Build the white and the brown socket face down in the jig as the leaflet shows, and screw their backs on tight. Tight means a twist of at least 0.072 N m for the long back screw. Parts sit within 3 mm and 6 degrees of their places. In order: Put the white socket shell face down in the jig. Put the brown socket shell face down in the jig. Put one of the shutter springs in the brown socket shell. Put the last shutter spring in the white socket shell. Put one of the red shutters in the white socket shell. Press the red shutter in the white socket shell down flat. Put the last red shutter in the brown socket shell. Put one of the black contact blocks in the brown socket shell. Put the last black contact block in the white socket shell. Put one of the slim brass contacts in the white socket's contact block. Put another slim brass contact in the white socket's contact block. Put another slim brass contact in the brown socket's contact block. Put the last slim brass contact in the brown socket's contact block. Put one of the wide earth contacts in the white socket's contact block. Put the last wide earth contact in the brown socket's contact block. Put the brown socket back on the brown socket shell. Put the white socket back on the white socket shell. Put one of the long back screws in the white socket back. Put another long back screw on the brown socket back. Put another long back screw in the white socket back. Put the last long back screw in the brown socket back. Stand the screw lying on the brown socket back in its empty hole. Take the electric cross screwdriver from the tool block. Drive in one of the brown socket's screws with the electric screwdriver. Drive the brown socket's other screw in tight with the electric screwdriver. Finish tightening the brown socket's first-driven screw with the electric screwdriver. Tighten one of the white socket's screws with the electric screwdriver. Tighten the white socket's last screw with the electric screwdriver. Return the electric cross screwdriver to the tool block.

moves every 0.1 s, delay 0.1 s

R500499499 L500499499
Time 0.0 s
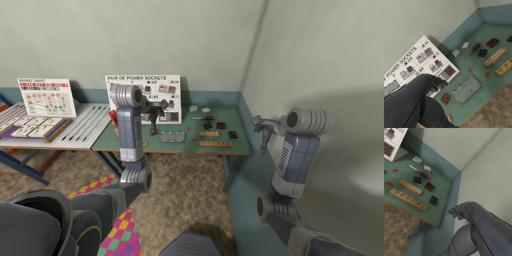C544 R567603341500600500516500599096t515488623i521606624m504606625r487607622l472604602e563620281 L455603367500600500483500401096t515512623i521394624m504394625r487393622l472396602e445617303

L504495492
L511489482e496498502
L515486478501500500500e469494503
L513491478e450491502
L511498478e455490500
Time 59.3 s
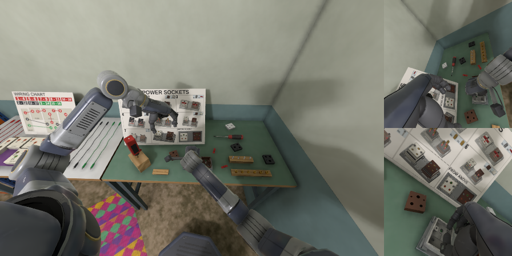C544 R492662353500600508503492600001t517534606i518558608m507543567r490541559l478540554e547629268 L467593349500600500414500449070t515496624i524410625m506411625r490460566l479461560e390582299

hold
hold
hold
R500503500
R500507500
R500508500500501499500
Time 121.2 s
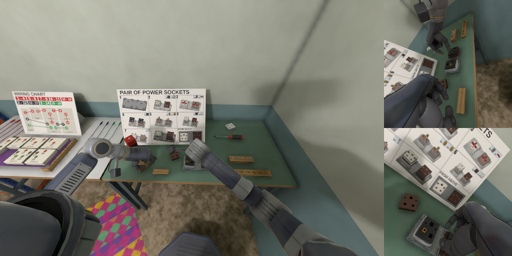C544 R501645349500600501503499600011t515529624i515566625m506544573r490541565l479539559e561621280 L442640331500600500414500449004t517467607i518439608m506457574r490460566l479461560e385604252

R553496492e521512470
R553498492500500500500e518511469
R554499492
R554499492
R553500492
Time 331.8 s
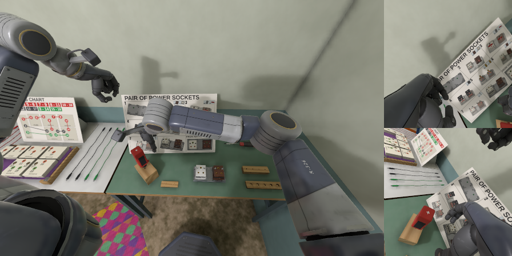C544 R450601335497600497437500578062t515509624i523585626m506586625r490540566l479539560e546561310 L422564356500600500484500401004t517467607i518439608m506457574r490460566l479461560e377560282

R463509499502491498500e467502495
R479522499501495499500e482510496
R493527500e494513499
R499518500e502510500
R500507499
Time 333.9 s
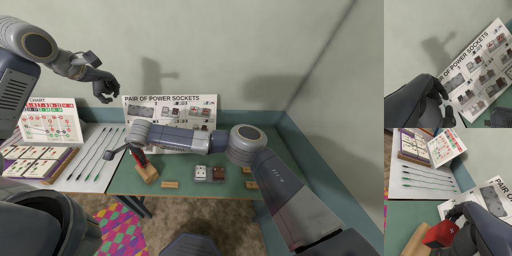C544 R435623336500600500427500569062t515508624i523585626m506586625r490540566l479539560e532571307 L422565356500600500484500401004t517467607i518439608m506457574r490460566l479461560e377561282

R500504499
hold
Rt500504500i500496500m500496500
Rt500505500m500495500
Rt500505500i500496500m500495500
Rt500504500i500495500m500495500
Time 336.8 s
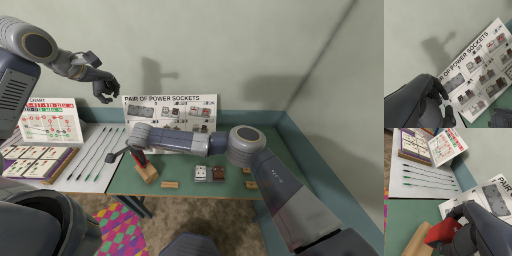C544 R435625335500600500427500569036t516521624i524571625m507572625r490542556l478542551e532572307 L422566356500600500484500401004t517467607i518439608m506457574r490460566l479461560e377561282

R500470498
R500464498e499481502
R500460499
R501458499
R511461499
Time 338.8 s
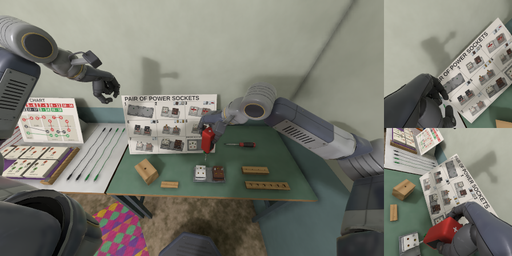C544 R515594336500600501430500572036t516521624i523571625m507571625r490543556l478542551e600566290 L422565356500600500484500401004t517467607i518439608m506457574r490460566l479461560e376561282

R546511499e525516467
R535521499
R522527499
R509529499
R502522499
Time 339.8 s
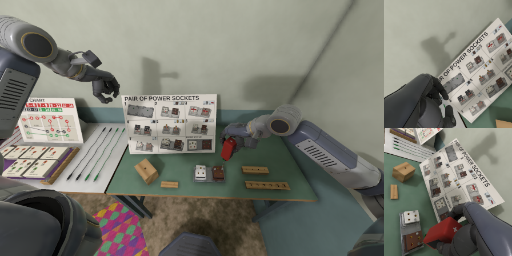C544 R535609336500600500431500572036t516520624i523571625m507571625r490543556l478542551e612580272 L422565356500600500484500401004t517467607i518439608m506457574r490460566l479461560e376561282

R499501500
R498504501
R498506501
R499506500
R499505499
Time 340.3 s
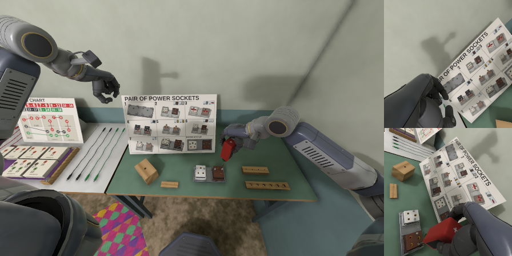C544 R535611337500600500431500572036t516520624i523571625m505571625r490543556l478542551e611581272 L422565356500600500484500401004t517467607i518439608m506457574r490460566l479461560e376561282

R499505498e501499499
R499506498t501533489i499483495e500501499
R499508499e500503499
Re499504500
hold
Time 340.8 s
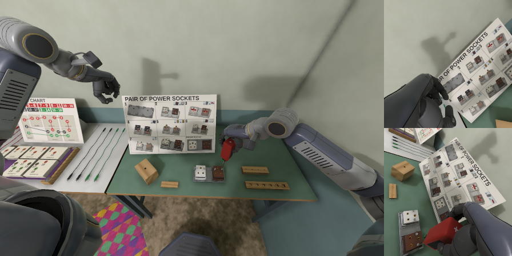C544 R535611338500600501431499572036t514520624i523571625m505571625r490543556l478542551e612581272 L422565356500600500484500401004t517467607i518439608m506457574r490460566l479461560e376561282

hold
hold
R499507498
hold
hold
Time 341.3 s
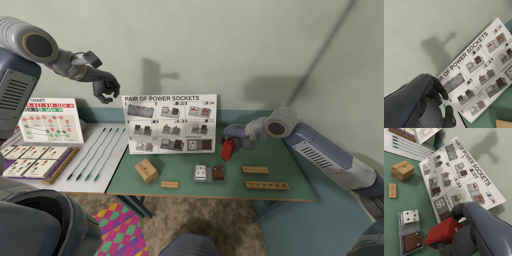C544 R535612338500600500431499572036t514520624i524571625m506571625r490543556l478542551e612581272 L422565356500600500484500401004t517467607i518439608m506457574r490460566l479461560e376561282

R499507498t505533490i499484496
hold
hold
hold
hold
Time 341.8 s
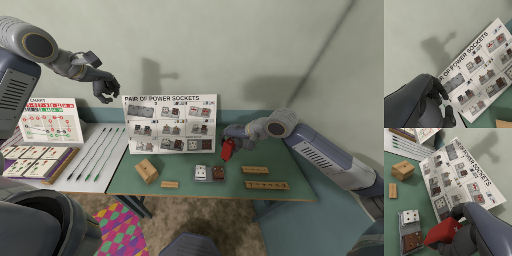C544 R535612338500600500431500572036t514520624i524571625m506571625r490543556l478542551e612581272 L422565356500600500484500401004t517467607i518439608m506457574r490460566l479461560e376561282

hold
R499507498
hold
hold
Rt505533490i498484496
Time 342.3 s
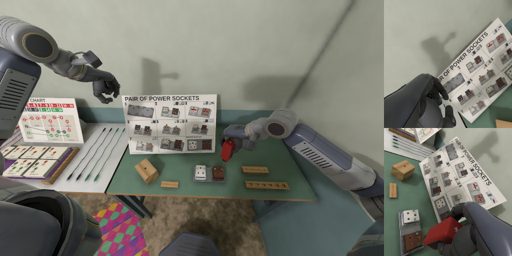C544 R535612338500600500431500572036t514520624i524571625m506571625r490543556l478542551e612581272 L422565356500600500484500401004t517467607i518439608m506457574r490460566l479461560e376561282

hold
hold
hold
hold
hold
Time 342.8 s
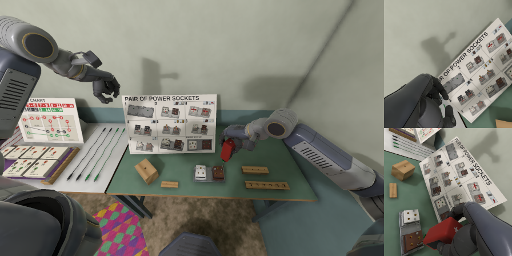C544 R535612338500600500431500572036t515520624i524571625m506571625r490543556l478542551e611582272 L422565356500600500484500401004t517467607i518439608m506457574r490460566l479461560e376561282

R499506498
hold
hold
hold
hold
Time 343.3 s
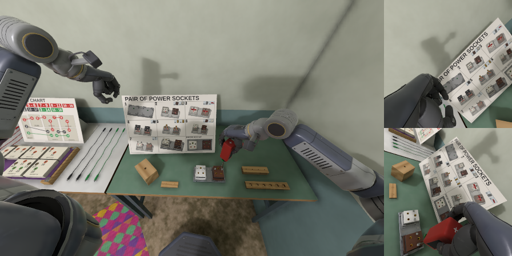C544 R535613338500600500431499572036t516520624i524571625m506571625r490543556l478542551e612582272 L422565356500600500484500401004t517467607i518439608m506457574r490460566l479461560e376561282

hold
hold
R499502498
R499501499
R499501499
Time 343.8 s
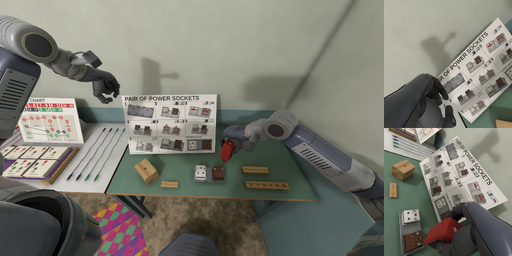C544 R535613337500600500431499572036t516520624i524571625m506571625r490543556l478542551e612582271 L422565356500600500484500401004t517467607i518439608m506457574r490460566l479461560e376561282

hold
hold
hold
hold
hold
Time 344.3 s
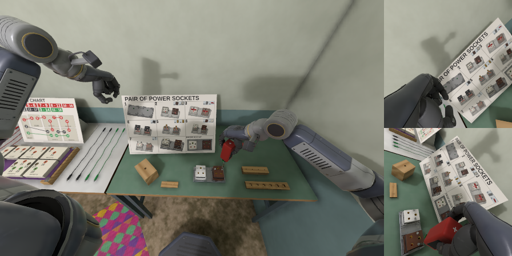C544 R535613337500600500431500572036t516520624i524571625m506571625r490543556l478542551e611582271 L422565356500600500484500401004t517467607i518439608m506457574r490460566l479461560e376561282

hold
hold
hold
hold
hold
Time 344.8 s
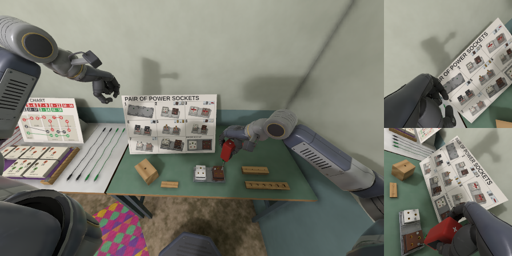C544 R535613337500600500431500572036t516520624i524571625m506571625r490543556l478542551e611582271 L422565356500600500484500401004t517467607i518439608m506457574r490460566l479461560e376561282

hold
hold
hold
hold
Rt502533489i498483495
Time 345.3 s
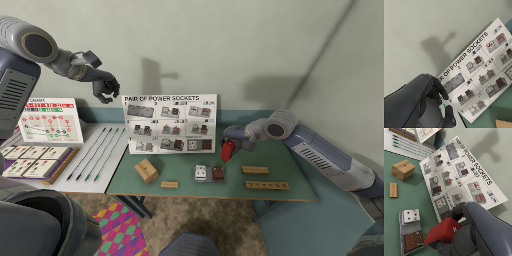C544 R535613337500600500431500572036t516520624i524571625m506571625r490543556l478542551e611582271 L422565356500600500484500401004t517467607i518439608m506457574r490460566l479461560e376561282

hold
hold
hold
hold
hold
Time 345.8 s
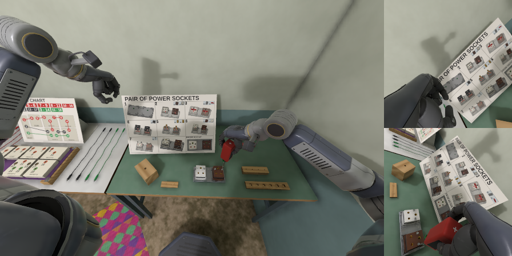C544 R535613337500600500431500572036t516520624i524571625m505571625r490543556l478542551e611582271 L422565356500600500484500401004t517467607i518439608m506457574r490460566l479461560e376561282

hold
hold
hold
hold
hold
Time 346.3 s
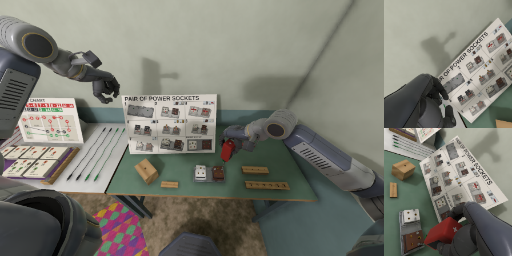C544 R535613337500600500431500572036t516520624i524571625m505571625r490543556l478542551e611582271 L422565356500600500484500401004t517467607i518439608m506457574r490460566l479461560e376561282

hold
hold
hold
hold
hold
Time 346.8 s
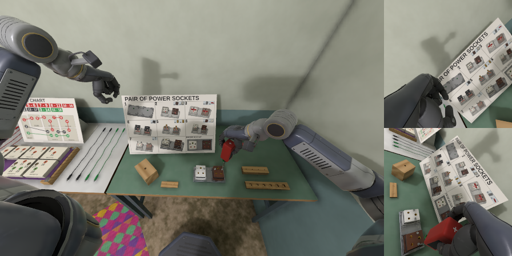C544 R535613337500600500431500572036t516520624i524571625m505571625r490543556l478542551e611582271 L422565356500600500484500401004t517467607i518439608m506457574r490460566l479461560e376561282

hold
hold
hold
hold
hold
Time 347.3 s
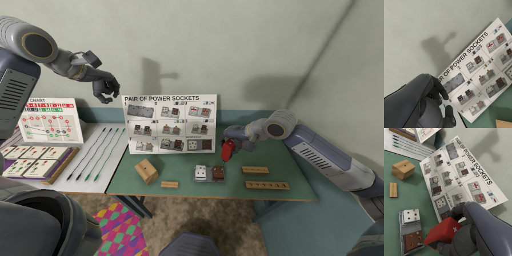C544 R535613337500600500431500572036t516520624i524571625m505571625r490543556l478542551e611582271 L422565356500600500484500401004t517467607i518439608m506457574r490460566l479461560e376561282

hold
hold
hold
hold
hold
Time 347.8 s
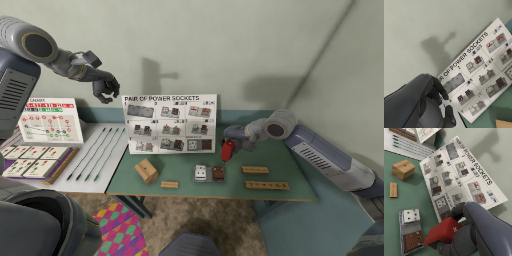C544 R535613337500600500431500572036t516520624i524571625m505571625r490543556l478542551e611582271 L422565356500600500484500401004t517467607i518439608m506457574r490460566l479461560e376561282

hold
hold
R499500498
R499499498500499500500
R498499499500493500500
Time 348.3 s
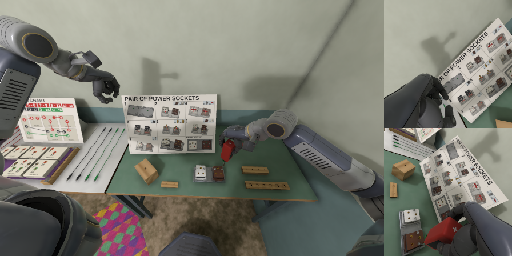C544 R535613337500600500431500572036t516520624i524571625m505571625r490543556l478542551e611582271 L422565356500600500484500401004t517467607i518439608m506457574r490460566l479461560e376561282

R498499499500487500500
R498498499500485500500
R498497499500485500500
R498494499
R499490498500500500500
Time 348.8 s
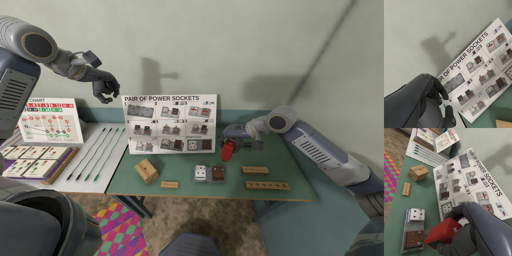C544 R535612337500600500416500554036t516520624i524571625m505571625r490543556l478542551e610583272 L422565356500600500484500401004t517467607i518439608m506457574r490460566l479461560e376561282

R499489497500507500500e503492500
R499492498500513500500e504493498
R499494498500515500500e503495498
R499494498500514500500e503493499
R499495498500509500500
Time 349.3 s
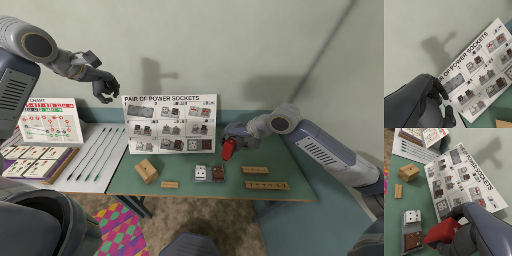C544 R535609337500600500427500569036t516520624i524571625m505571625r490543556l478542551e612580272 L422565356500600500484500401004t517467607i518439608m506457574r490460566l479461560e376561282

hold
hold
hold
R489498500
R480498501
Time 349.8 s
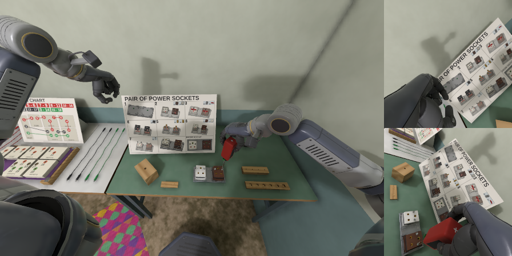C544 R535608336500600500431500573036t516520624i524571625m505571625r490543556l478542551e612578272 L422565356500600500484500401004t517467607i518439608m506457574r490460566l479461560e376561282

R477499502
R480501502
R487501500
hold
hold
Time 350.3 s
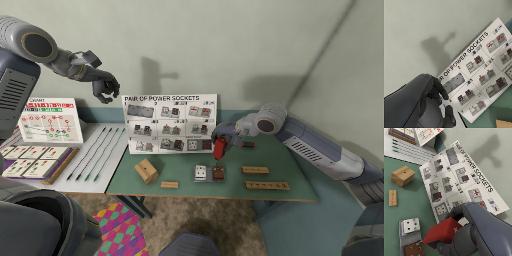C544 R526608338500600500431500573036t516520624i524571625m505571625r490543556l478542551e608577279 L422565356500600500484500401004t517467607i518439608m506457574r490460566l479461560e376561282

hold
hold
hold
R498499499
R497499499
hold
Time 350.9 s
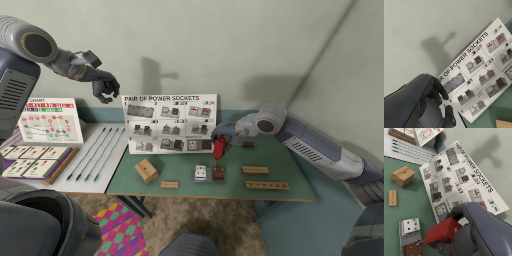C544 R526608338500600500431500573036t516520624i524571625m505571625r490543556l478542551e608578279 L422565356500600500484500401004t517467607i518439608m506457574r490460566l479461560e376561282

hold
hold
R501502499t502533489m500484494
R503505500
R502507500
R500506499
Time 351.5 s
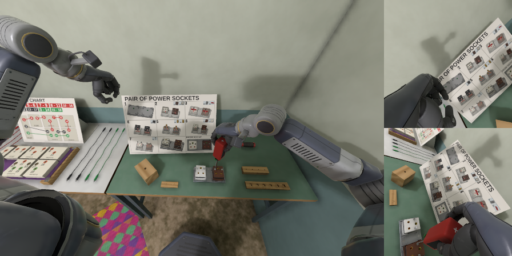C544 R526610338500600500431500573036t515520624i524571625m506571625r490543556l478542551e608579278 L422565356500600500484500401004t517467607i518439608m506457574r490460566l479461560e376561282

hold
hold
hold
hold
R498502499
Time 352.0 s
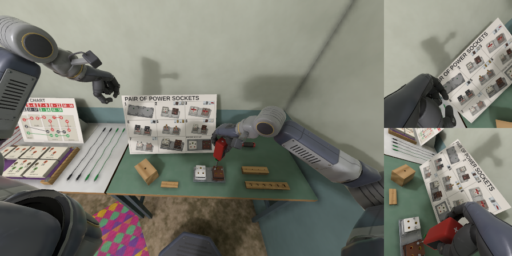C544 R527611338500600500431500573036t515520624i524571625m506571625r490543556l478542551e608580278 L422565356500600500484500401004t517467607i518439608m506457574r490460566l479461560e376561282

hold
R499502499
hold
hold
hold
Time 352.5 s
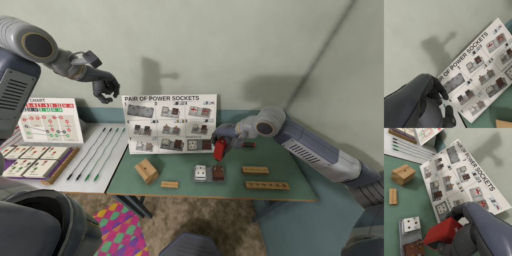C544 R527611338500600500431500572036t515520624i524571625m506571625r490543556l478542551e608579278 L422565356500600500484500401004t517467607i518439608m506457574r490460566l479461560e376561282

hold
hold
hold
hold
hold
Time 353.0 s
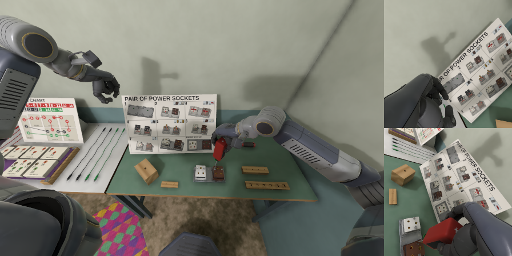C544 R527611338500600500431500572036t515520624i524571625m506571625r490543556l478542551e608580278 L422565356500600500484500401004t517467607i518439608m506457574r490460566l479461560e376561282

hold
hold
Rt504533490
hold
hold
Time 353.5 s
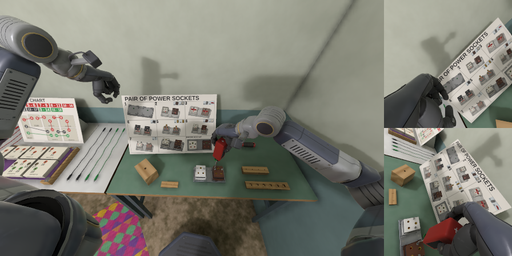C544 R527611338499600500431500573036t515520624i524571625m506571625r490543556l478542551e608580278 L422565356500600500484500401004t517467607i518439608m506457574r490460566l479461560e376561282

hold
hold
hold
hold
hold
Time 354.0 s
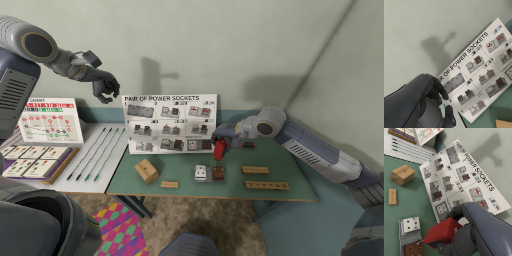C544 R527611338499600500431499573036t515520624i524571625m506571625r490543556l478542551e608580278 L422565356500600500484500401004t517467607i518439608m506457574r490460566l479461560e376561282

hold
hold
hold
hold
hold
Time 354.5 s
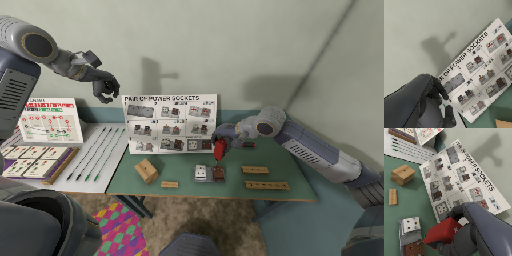C544 R527611338499600500431500572036t515520624i524571625m506571625r490543556l478542551e608580278 L422565356500600500484500401004t517467607i518439608m506457574r490460566l479461560e376561282

hold
hold
hold
hold
hold
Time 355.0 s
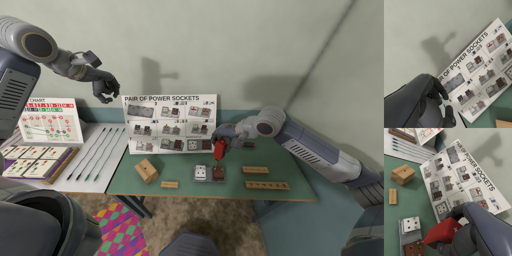C544 R527611338500600500431500572036t515520624i524571625m506571625r490543556l478542551e608580278 L422565356500600500484500401004t517467607i518439608m506457574r490460566l479461560e376561282

hold
hold
hold
hold
hold
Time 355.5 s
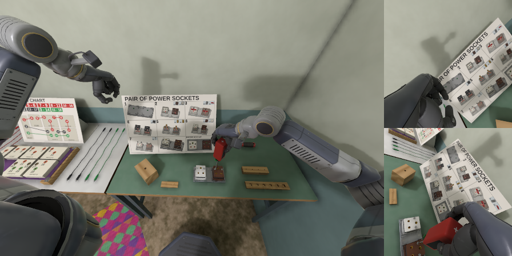C544 R527611338500600500431500572036t515520624i524571625m506571625r490543556l478542551e608579278 L422565356500600500484500401004t517467607i518439608m506457574r490460566l479461560e376561282

hold
hold
hold
hold
hold
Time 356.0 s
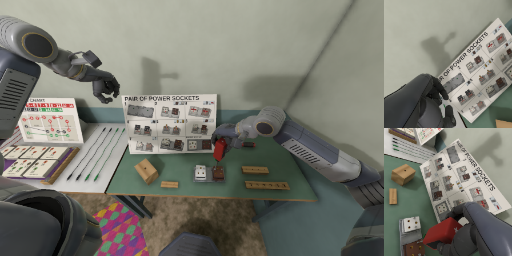C544 R527611338500600500431500572036t515520624i524571625m506571625r490543556l478542551e608579278 L422565356500600500484500401004t517467607i518439608m506457574r490460566l479461560e376561282

hold
hold
Rt505534489
hold
hold
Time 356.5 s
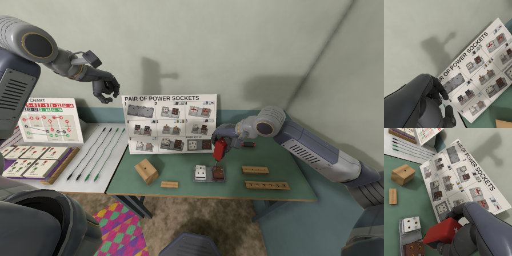C544 R527611338500600500431500573036t516520624i524571625m506571625r490543556l478542551e608580278 L422565356500600500484500401004t517467607i518439608m506457574r490460566l479461560e376561282

hold
hold
hold
hold
hold
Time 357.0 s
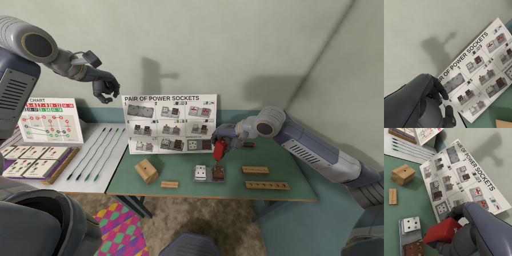C544 R527611338500600500431500573036t517520624i524571625m506571625r490543556l478542551e608580278 L422565356500600500484500401004t517467607i518439608m506457574r490460566l479461560e376561282

Rt502534489
hold
hold
hold
hold
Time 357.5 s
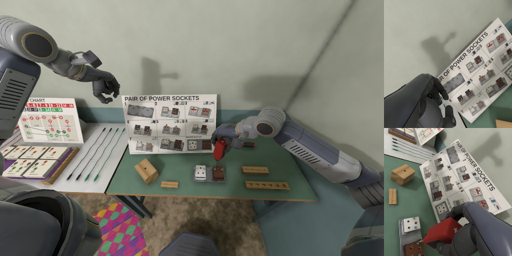C544 R527611338499600500431500573036t516520624i524571625m506571625r490543556l478542551e608580278 L422565356500600500484500401004t517467607i518439608m506457574r490460566l479461560e376561282

hold
hold
hold
hold
hold
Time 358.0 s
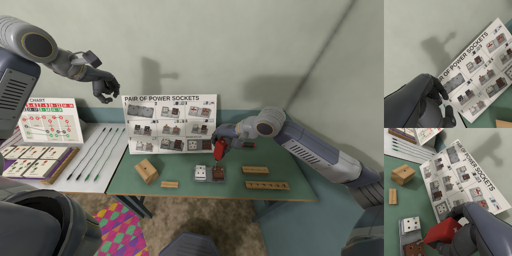C544 R527611338500600500431500573036t516520624i524571625m506571625r490543556l478542551e608580278 L422565356500600500484500401004t517467607i518439608m506457574r490460566l479461560e376561282

hold
hold
hold
hold
hold
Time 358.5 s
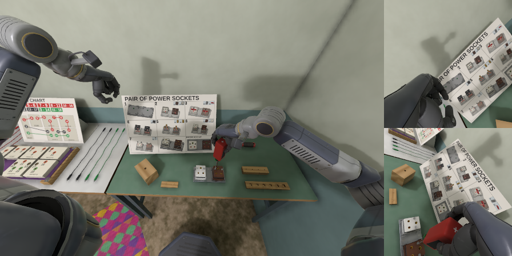C544 R527611338500600500431500573036t516520624i524571625m506571625r490543556l478542551e608580278 L422565356500600500484500401004t517467607i518439608m506457574r490460566l479461560e376561282

hold
hold
hold
hold
hold
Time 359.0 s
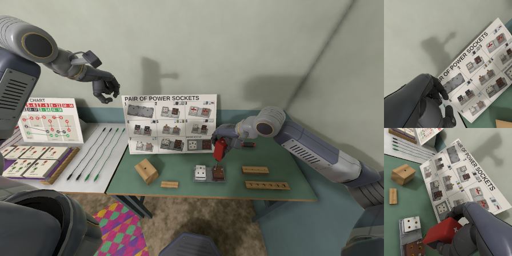C544 R527611338500600500431500572036t516520624i524571625m506571625r490543556l478542551e608580278 L422565356500600500484500401004t517467607i518439608m506457574r490460566l479461560e376561282

hold
hold
hold
hold
hold
